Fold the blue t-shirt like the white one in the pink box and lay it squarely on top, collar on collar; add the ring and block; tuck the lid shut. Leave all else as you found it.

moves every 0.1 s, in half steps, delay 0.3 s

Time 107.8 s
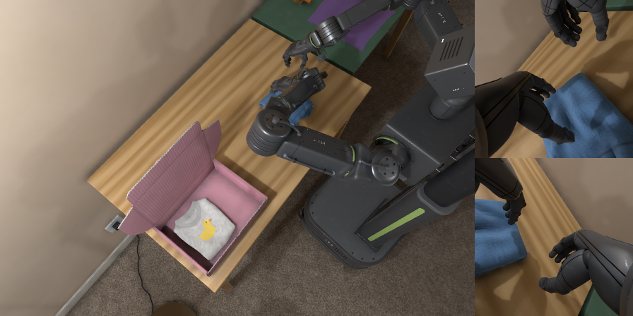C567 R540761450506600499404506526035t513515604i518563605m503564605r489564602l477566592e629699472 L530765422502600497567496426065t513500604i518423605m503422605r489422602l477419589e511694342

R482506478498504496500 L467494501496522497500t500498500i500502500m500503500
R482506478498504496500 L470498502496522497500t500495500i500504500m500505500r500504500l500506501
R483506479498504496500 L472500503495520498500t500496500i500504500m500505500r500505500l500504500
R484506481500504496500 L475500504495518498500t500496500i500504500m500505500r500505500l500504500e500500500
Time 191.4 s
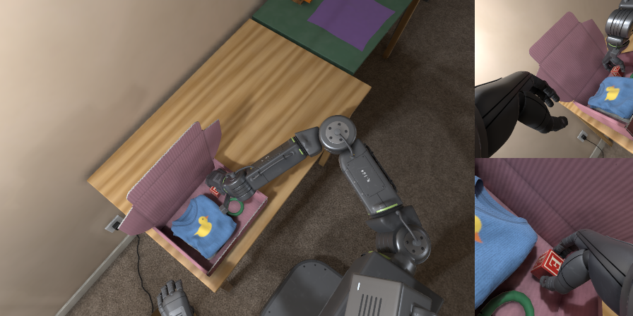C567 R472774334500600500419500559030t513518604i517560605m504561605r489554602l477556592e557705348 L459721251480591537542542420026t513480605i518441605m503441605r489440602l477440592e475709143

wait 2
R503500501t501509498i500495499m500496499
Rt499500500i500499500m500499500
Rt500499500i500501500m500501500r500501500l500501500
Rt500499500i500502500m500502500r500502500l500502500
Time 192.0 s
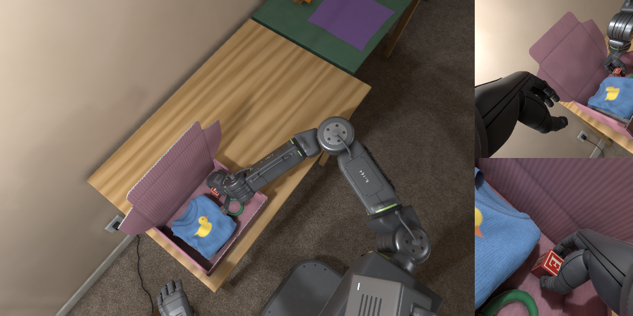C567 R472775334500600500419500559030t513518604i517561605m504561605r489554602l477556592e557705348 L459721251480591537542542420026t513480605i518441605m503441605r489440602l477440592e475709143

Rt500499500i500503500m500503500r500503500l500503500
Rt500498500i500503500m500503500r500504500l500504500
Rt500495500i500505500m500505500r500510500l500510500
Rr500511500l501510500
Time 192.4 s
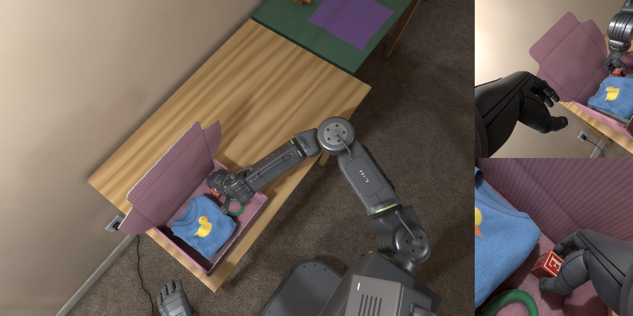C567 R472775334500600500419500559035t513516604i517563606m503563606r489556602l477558592e557705349 L459721251480591537542542420026t513480605i518441605m503441605r489440602l477440592e475709143

Rl500508500
Rt500499500
R502492499
R504480498
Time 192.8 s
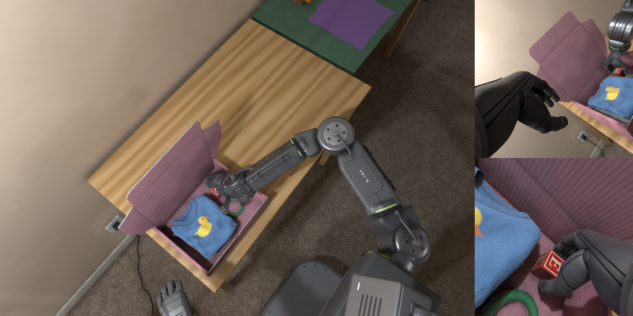C567 R472775334500600500419500559044t512511604i517568606m503568606r489567602l477568592e557705349 L459721251480591537542542420026t513480605i518441605m503441605r489440602l477440592e475709143

R504468498
R504458498
R502456499
R501460497
